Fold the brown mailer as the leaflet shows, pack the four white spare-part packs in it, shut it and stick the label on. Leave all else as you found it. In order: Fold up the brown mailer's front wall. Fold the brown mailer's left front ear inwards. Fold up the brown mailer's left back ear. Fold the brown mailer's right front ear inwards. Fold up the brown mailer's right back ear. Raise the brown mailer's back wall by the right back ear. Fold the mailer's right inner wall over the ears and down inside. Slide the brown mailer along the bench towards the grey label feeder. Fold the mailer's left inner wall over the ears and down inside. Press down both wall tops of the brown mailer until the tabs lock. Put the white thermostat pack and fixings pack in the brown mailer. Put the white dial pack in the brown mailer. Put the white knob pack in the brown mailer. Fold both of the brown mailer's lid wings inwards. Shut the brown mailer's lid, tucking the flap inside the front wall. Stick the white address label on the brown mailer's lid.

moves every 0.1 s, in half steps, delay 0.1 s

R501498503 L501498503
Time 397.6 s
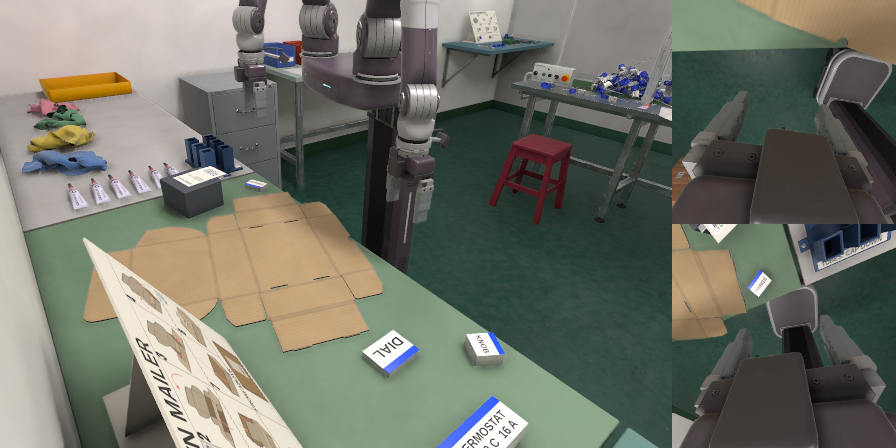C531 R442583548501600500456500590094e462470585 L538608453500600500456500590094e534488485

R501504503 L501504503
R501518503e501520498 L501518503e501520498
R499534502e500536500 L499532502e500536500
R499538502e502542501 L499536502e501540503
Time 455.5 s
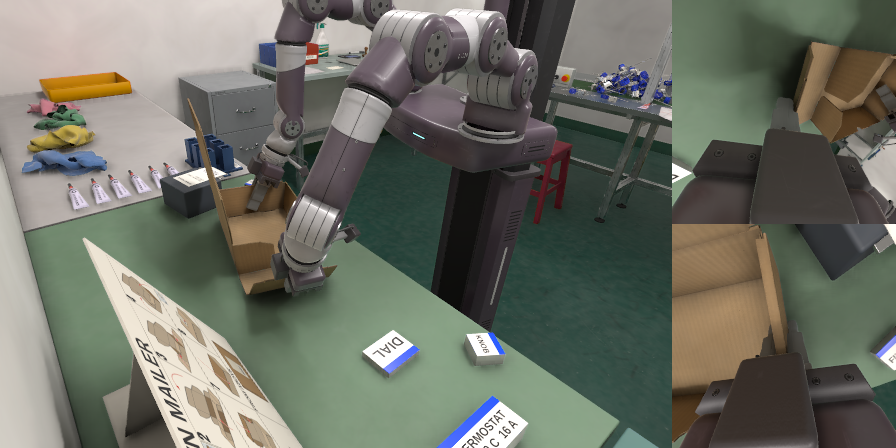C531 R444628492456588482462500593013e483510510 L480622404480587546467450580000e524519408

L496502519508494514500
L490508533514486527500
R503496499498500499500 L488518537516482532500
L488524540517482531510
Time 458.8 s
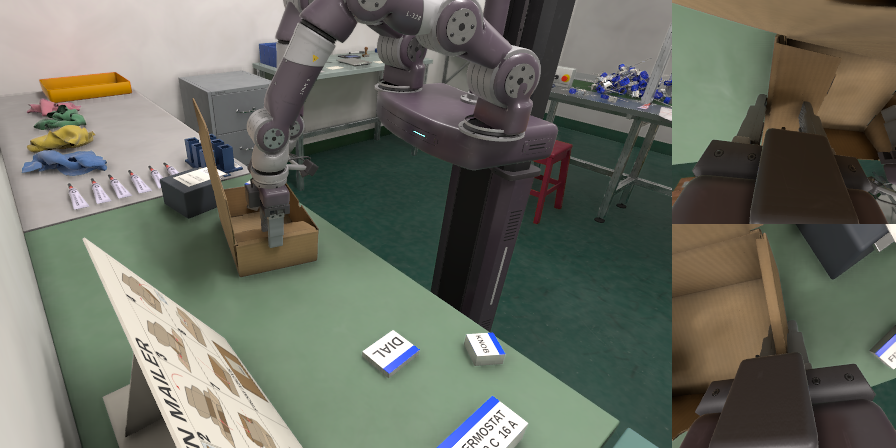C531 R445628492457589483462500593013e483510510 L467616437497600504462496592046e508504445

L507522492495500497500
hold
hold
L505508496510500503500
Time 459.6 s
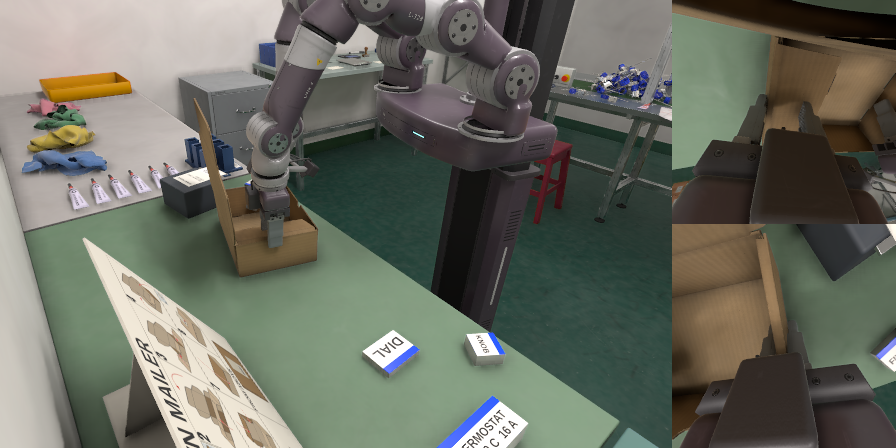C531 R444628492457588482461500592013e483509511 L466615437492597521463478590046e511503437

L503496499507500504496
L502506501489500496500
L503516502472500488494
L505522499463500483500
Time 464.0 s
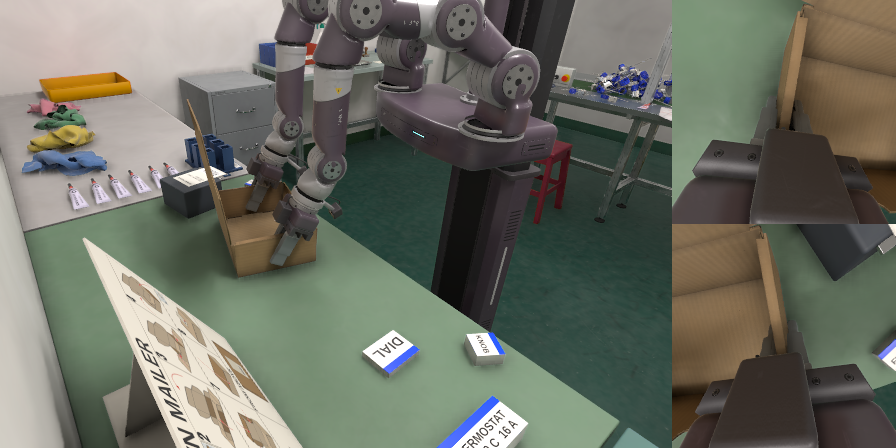C531 R444628492457589482462500593013e483510510 L467628434453587485463496593021e508510446

L500498500
L501498498497500498490
L505498496494498494500
L506502494493498492500
L507508495
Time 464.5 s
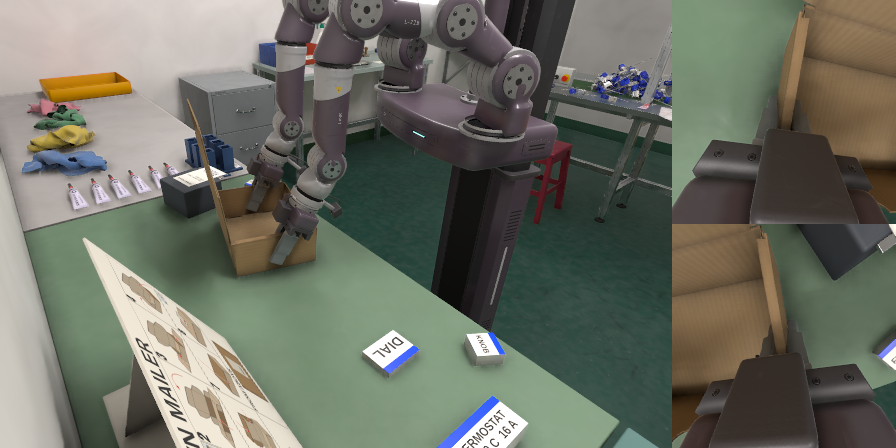C531 R444628492457589482462501593013e483510510 L467627434454587484463497593019e508509446

L507512495494498494500
L507516495494498494504
L507518495
L507522495
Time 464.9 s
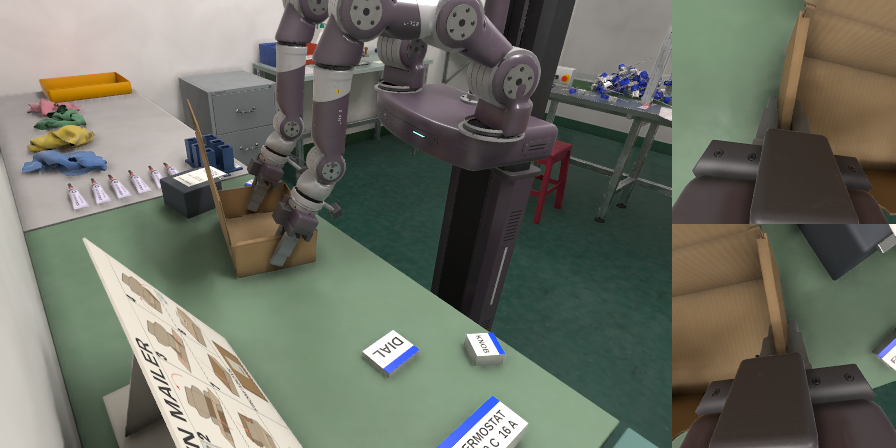C531 R444628492457588483462500593013e483510510 L467628434454588485462497593018e508510446

L507524495
hold
hold
L506506497
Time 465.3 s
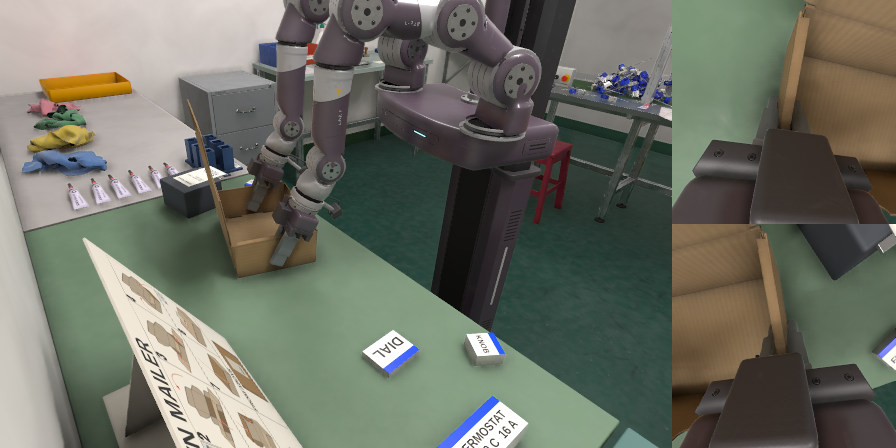C531 R444628492457588483462500593013e483510510 L467628434454588484463497593018e508510446

L505490496
L504488498494498494490
hold
L504496500
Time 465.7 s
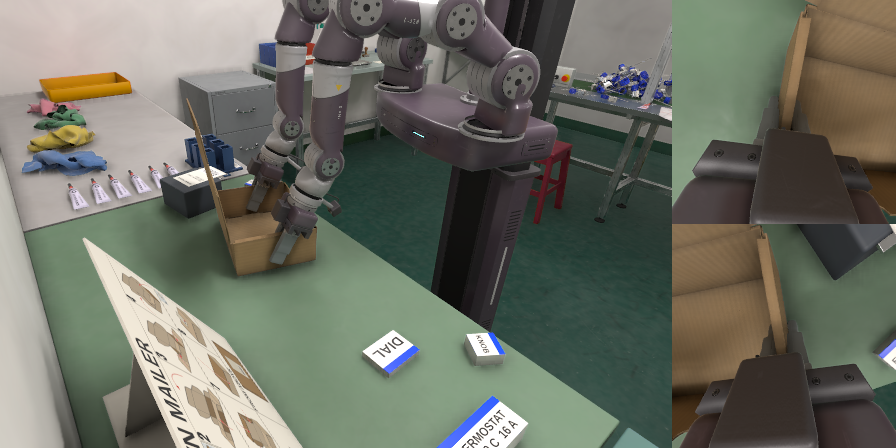C531 R444628492457588482462501593013e483510510 L467627434456588483462499592016e508509447

hold
L503502499
R502502501 L503506499
R502508501502500501509 L504512500498500499507
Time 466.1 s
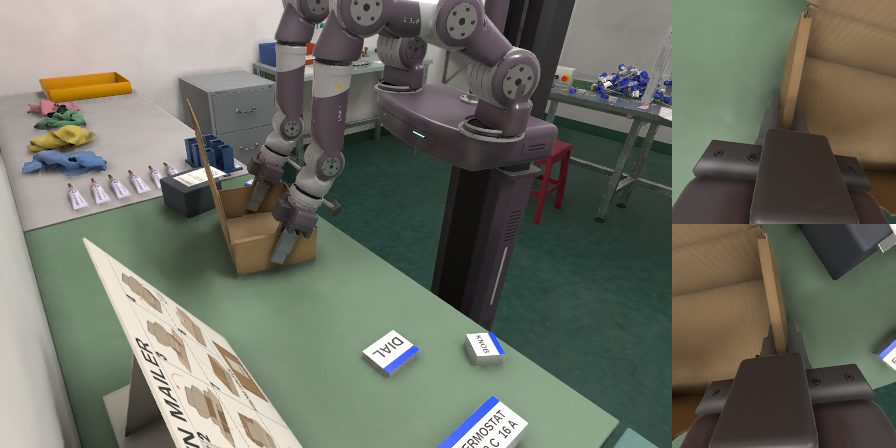C531 R444628492457588482462500593013e483510510 L468627434456588483462499592015e508509447

R502514504 L505518499
R502520504 L505520499
R501526505 L505524499
R503526506 L505526499
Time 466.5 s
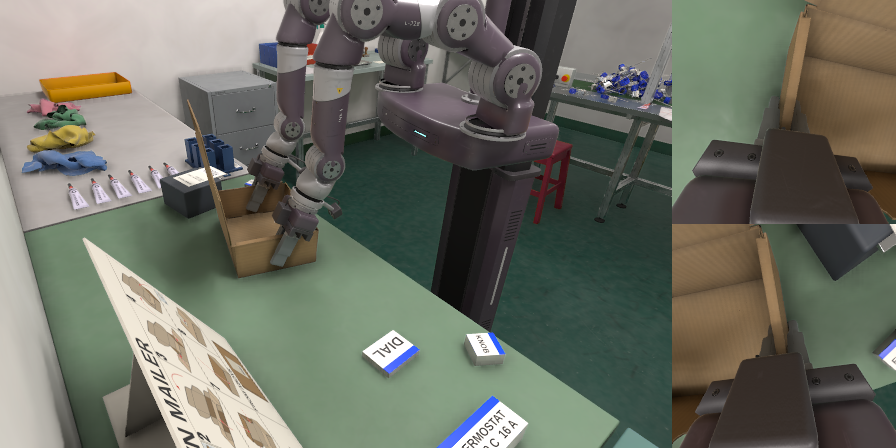C531 R444629492456588483462500593014e483511510 L468628433456588482462499593015e507510446

R501526505
R501524505
hold
hold
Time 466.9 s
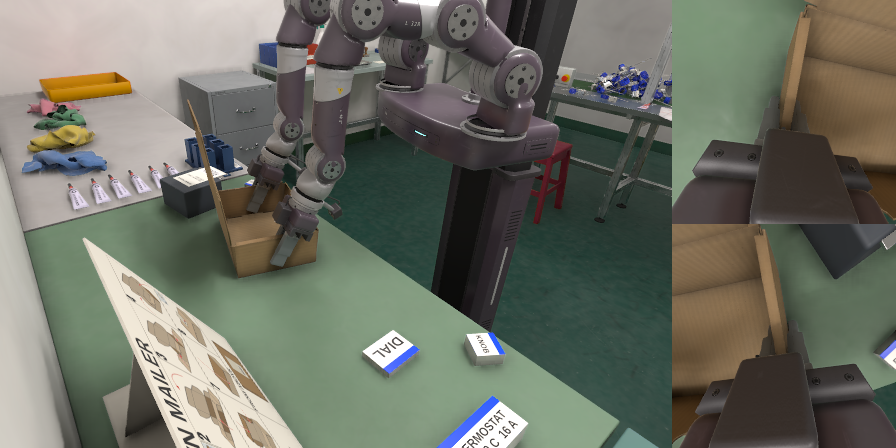C531 R444629492457589483462500593014e482511510 L468628433455588482462499593015e507510447

R501524505499498502510 L504510500
L502498501499500497490
R501524505 L502492501
R500522504 L502490501
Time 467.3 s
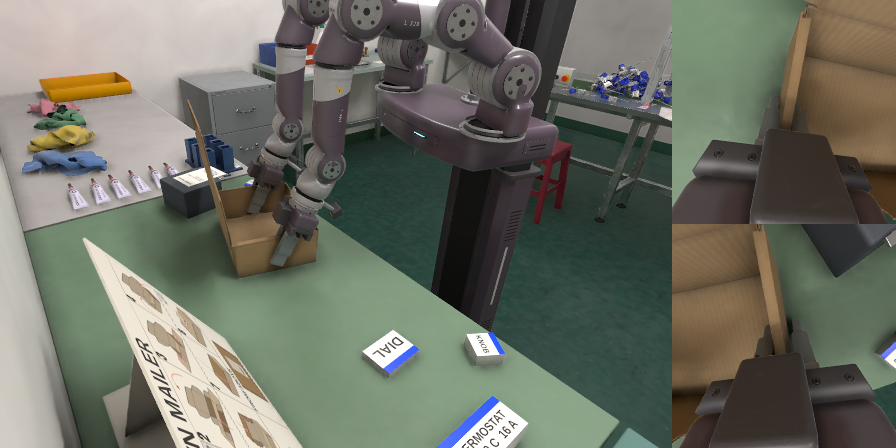C531 R445630492458589483462500593024e482511510 L468628433455588482462499593013e508510447

R500524504 L500492504501500498495
R500524504497500505492
hold
L501498503503500499504
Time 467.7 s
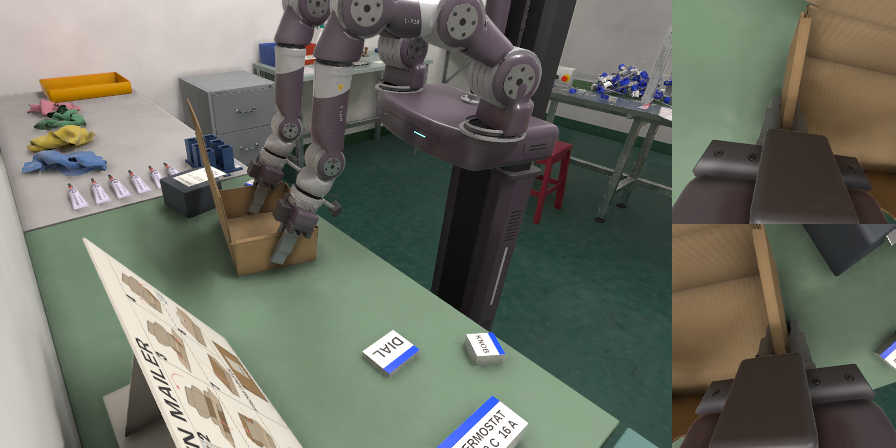C531 R445630492460590483462501593016e482511510 L468627433456588481462501593013e508509448

hold
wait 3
R499510502 L499500502
R497498501498500508493 L499502502
R497496501 L501502503
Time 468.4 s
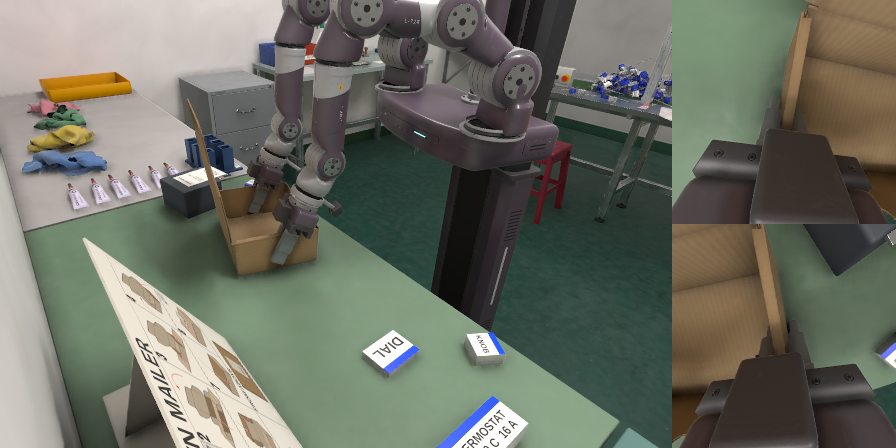C531 R445630492460590483462501592015e482511510 L468628433456588481462501593013e508509447

L503502502501498498509
R497504501 L503508502
R499512502 L504514500
R499520502497500505509 L503518499
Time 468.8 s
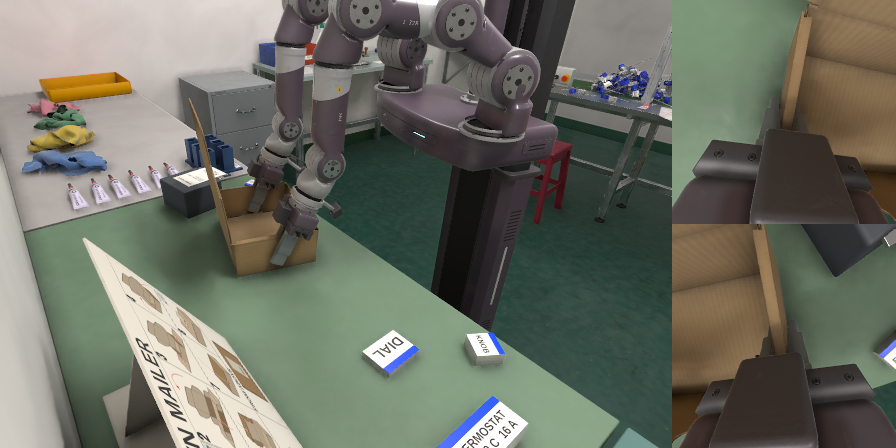C531 R445629492459590483462500593013e482511510 L468628433456588482462500593014e507510447

R498526503 L504524500
R500528504 L504526500
R500532504 L505528499
hold
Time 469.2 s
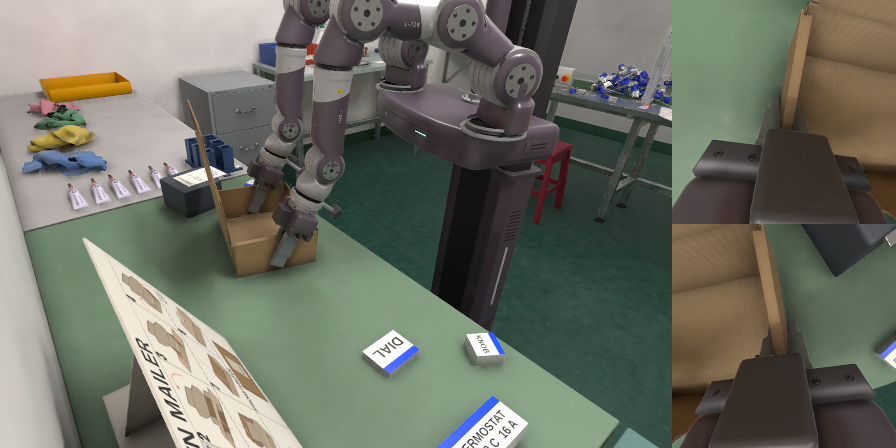C531 R445630492459590483463500593014e482512510 L468629433456588482463500593014e507511447

hold
hold
hold
hold
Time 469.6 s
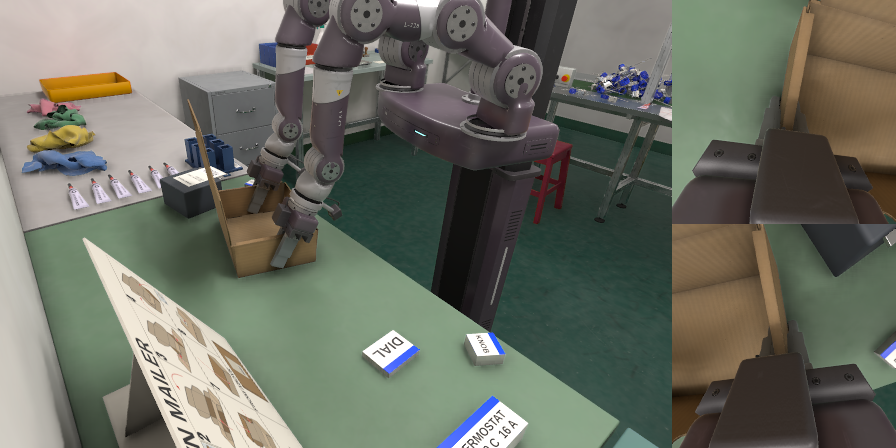C531 R445630492459589483463500593014e482512510 L468630433457588482462500592014e507511447

hold
hold
hold
R500532504497498505510 L504526500
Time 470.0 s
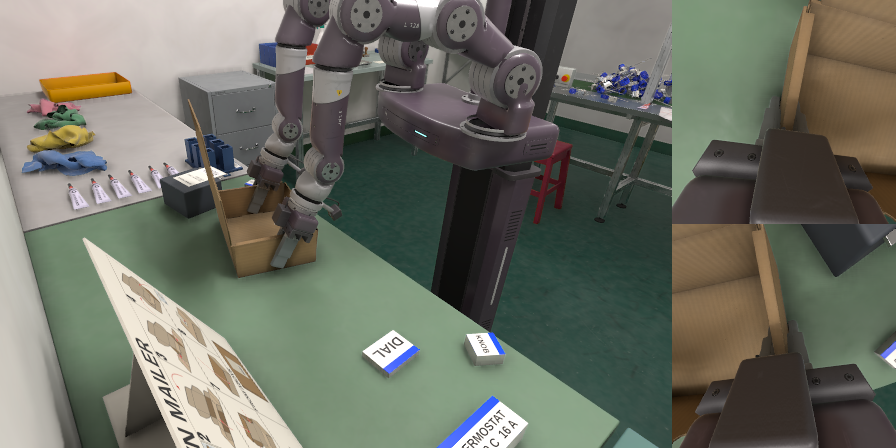C531 R445630492459589483463500593014e482512510 L468630433457588482462500592014e507511447

R500534504499498506500 L505528499
R500534507502498508500 L505530499
R499534509504498509500
R499534509
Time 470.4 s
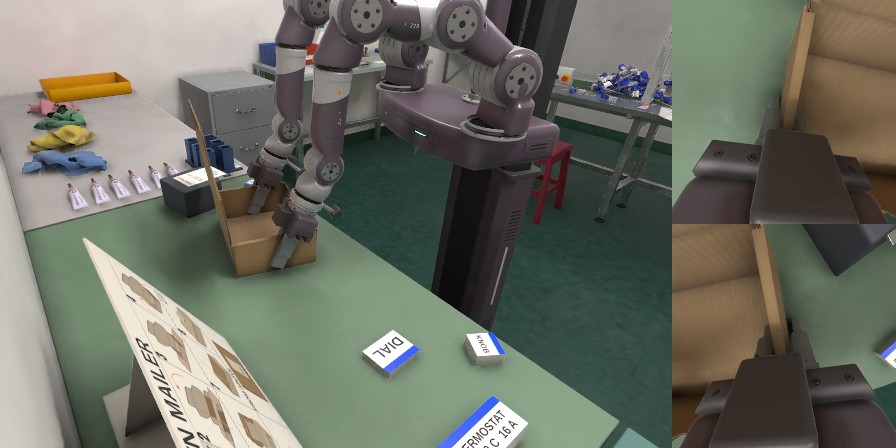C531 R445630492459590485462498593024e482512509 L468630433457589482462500592014e507512446

R499534506499498509492
hold
hold
hold
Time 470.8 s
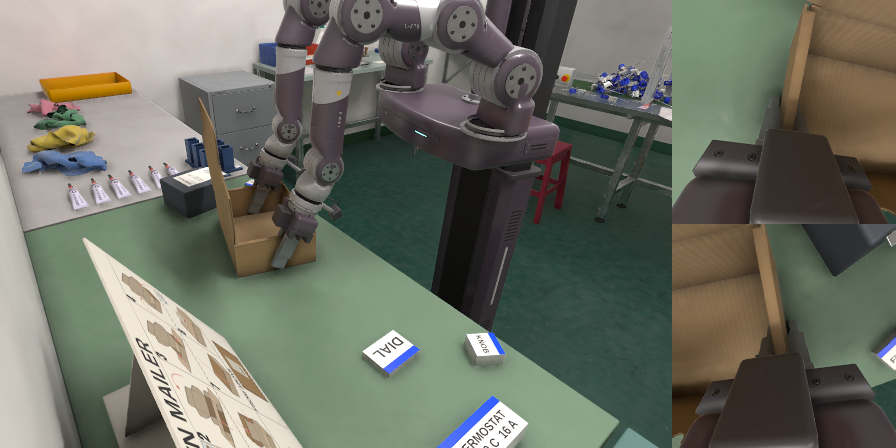C531 R445630492459590486462497592016e482512509 L468630433457589483462500592014e507512446

hold
R498534508501500510500 L504530498497500501510
R497534510505500512503
R497534510 L505532496495500501500
L506532494490500501500
